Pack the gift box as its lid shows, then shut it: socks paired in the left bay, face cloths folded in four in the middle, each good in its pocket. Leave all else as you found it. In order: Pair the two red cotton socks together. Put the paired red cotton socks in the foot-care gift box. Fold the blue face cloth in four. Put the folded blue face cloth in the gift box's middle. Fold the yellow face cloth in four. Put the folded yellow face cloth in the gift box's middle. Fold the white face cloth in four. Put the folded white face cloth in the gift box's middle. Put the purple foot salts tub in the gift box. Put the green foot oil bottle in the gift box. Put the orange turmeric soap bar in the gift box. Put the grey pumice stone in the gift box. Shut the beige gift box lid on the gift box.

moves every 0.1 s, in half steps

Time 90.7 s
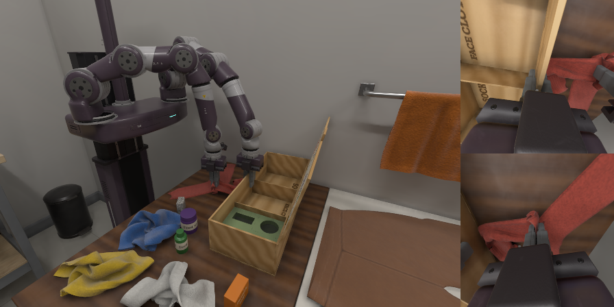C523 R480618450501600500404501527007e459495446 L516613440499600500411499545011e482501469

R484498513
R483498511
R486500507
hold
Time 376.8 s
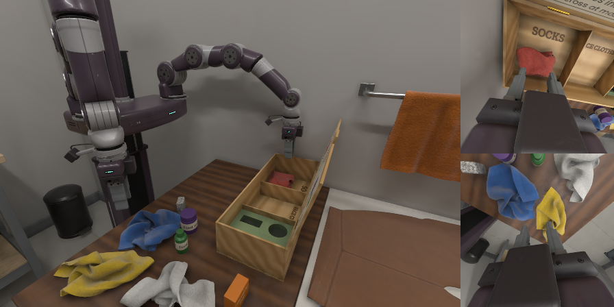C523 R427581370500600500526500403036e418456383 L558587457505600498456500410046e502493482

L501468481
L498484492
hold
hold
hold
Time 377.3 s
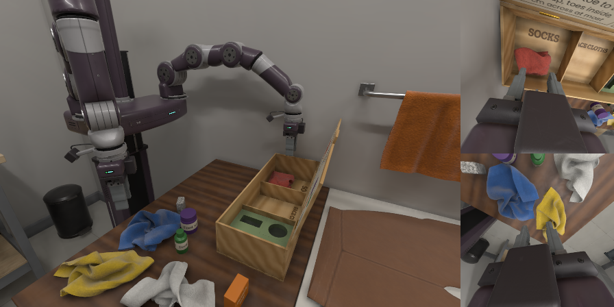C523 R427581370500600500526500403036e418456383 L558584455504600498455500411046e501492481

R496506505500506500500 L495494503
R494514505500514500500 L490486503499500498500
R491524509500522500500 L486478503
R488530511500526500500 L481474503500500500503
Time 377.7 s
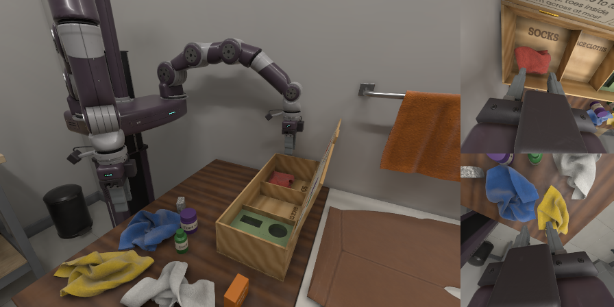C523 R426584371500600501517501401036e419458381 L557582455505600497455500411046e500488482

R488528511500526500500 L480474504500500500500
R489526510499524498500 L481476503
R491526509499524498500 L480476504
R489530513499526498500 L478478505
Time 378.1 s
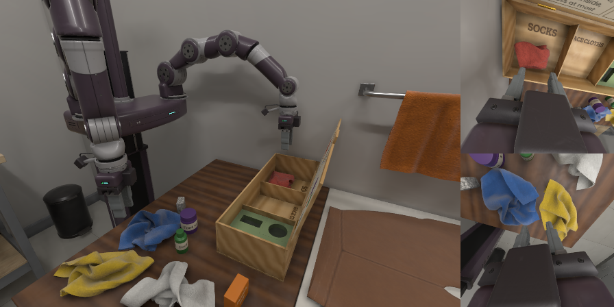C523 R424590373500600500499500400036e421463378 L553577456505600497455500411049e497482482

R489530513500528500500 L473476509
R488528511500526500503 L466474513501502502504
R489526510500524500500 L457474518
R489526510499522498500 L449476522501502502500
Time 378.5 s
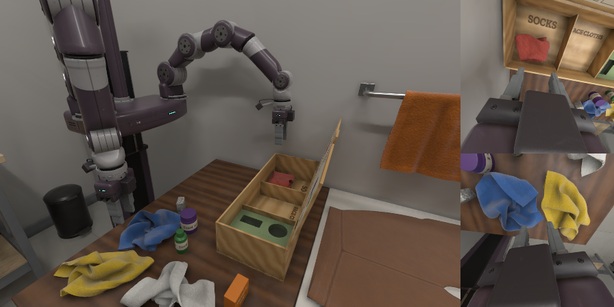C523 R422597375500600500480500402039e422470374 L547572458505600498454500411053e493473484

R489524510499522498500 L444478527502502504500
R490524512500522500500 L441480529502504504504
R491524509500522500500 L443480530502504504500
R491524509500522500500 L445482529502502504500
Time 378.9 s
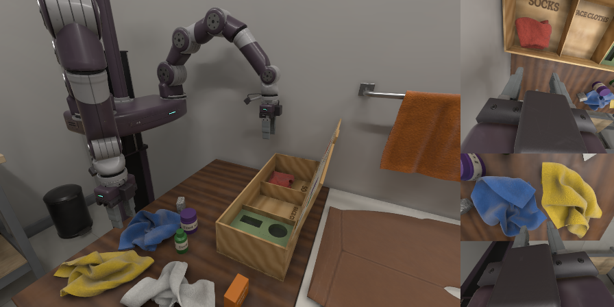C523 R420602377500600500464500407039e423476371 L535568463504600498452500412057e486464487

R489524510500522500500 L445480529502502504500
R489524510498522501500 L442480528502504504503
R493520508498520501500 L449484524502504504500
R495514507500514500500 L463488520502502504500
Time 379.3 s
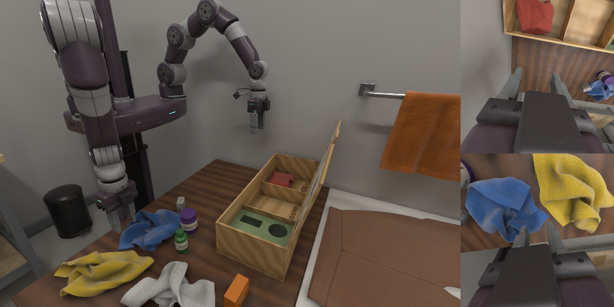C523 R419607378499600500450499413039e425481369 L524564468502600499450500413060e479456490

R496508505 L477492512
R499502503499502498500
hold
R499498503500500500500
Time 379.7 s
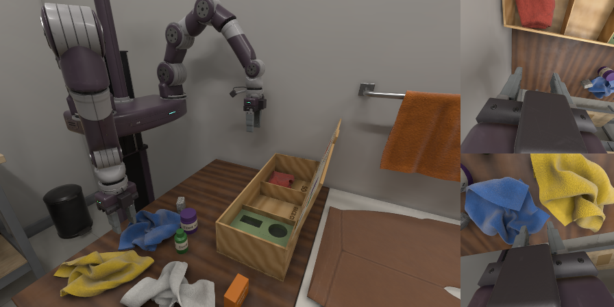C523 R418608378500600500447500415039e425483368 L521564470501600500450500413060e478455491

hold
R498498501
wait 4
R499500503
hold
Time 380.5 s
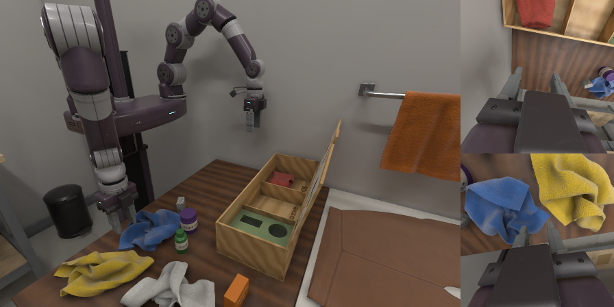C523 R418609379500600500447500415039e425483368 L521564470501600500450500413060e478455491

hold
R499500503
R498510501
R498520501
R497530499
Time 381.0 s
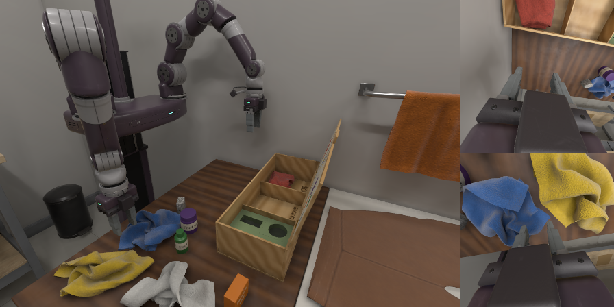C523 R418611379500600500447500415039e425485368 L521564470501600500450500413060e478455491

R497538499500500500497
R497542499
R497540499
R497532499
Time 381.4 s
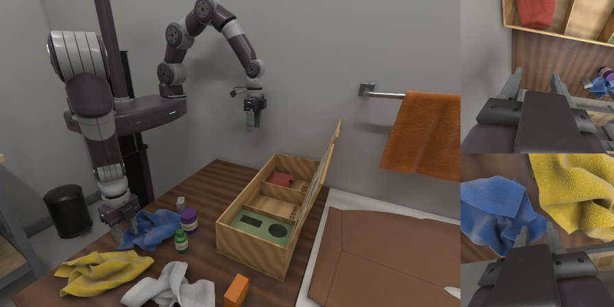C523 R418620378500600500447500415036e426494365 L521564470501600500450500413060e478455491

R496522502
R496510502
R498502501
hold
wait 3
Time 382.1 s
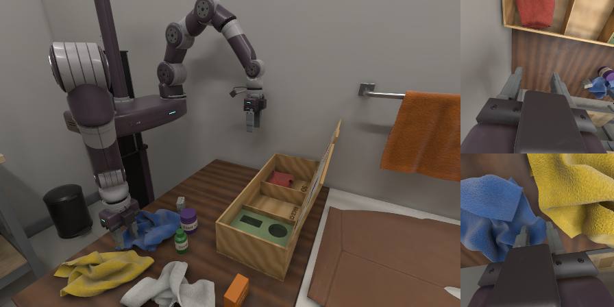C523 R418623378500600500447500415036e426498365 L521564470501600500450500413060e478455491

R500496500
hold
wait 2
R500500500
R498506501
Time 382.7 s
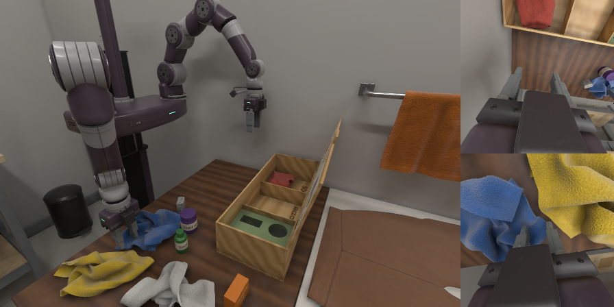C523 R418623378500600500447500415036e426498365 L521564470501600500450500413060e478455491

R499508503
R499510503
R499510503
R498510501
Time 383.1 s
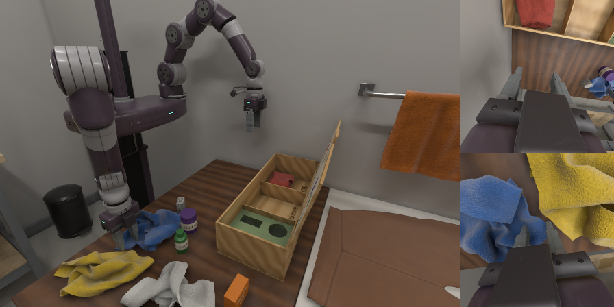C523 R418624378500600500447500415036e426499364 L521564470501600500450500413060e478455491

R498498501
hold
hold
hold
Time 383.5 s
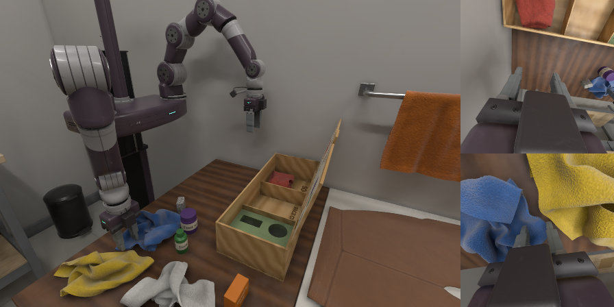C523 R418624378500600500447500415036e426499364 L521564470501600500450500413060e478455491

hold
hold
hold
R498502501
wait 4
R499502503500500500490
